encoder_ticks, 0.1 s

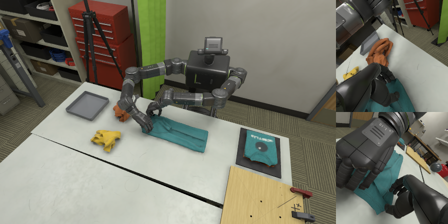R joints 103 59 -81 77 123 -78 -67, 577 -307 40, 1 5 -100, 13 99 5, 35, tips 15 22 125, 21 72 126, 4 72 125, -13 72 122, -28 74 109. L joints 113 -18 -92 63 108 -57 -21, 448 -284 39, 1 5 -100, 13 99 5, 34, tips 15 -22 124, 21 -72 126, 4 -72 126, -13 -73 121, -28 -74 109. Torso joints 102. Base. Camera 1304 6 1026, -66 -16 -73, -25 97 2
3223,2720,1129,2928,3446,1163,1287,35,15,22,125,21,72,126,4,72,125,-13,72,122,-28,74,109,3332,1846,998,2760,3271,1405,1812,34,15,-22,124,21,-72,126,4,-72,126,-13,-73,121,-28,-74,109,102,0,0,2048

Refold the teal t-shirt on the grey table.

3211,2722,1129,2930,3443,1173,1280,35,15,22,125,21,72,126,4,72,125,-13,72,122,-27,74,109,3321,1842,992,2757,3262,1414,1812,35,15,-22,125,21,-72,125,4,-72,126,-13,-73,121,-27,-75,109,102,0,0,2048
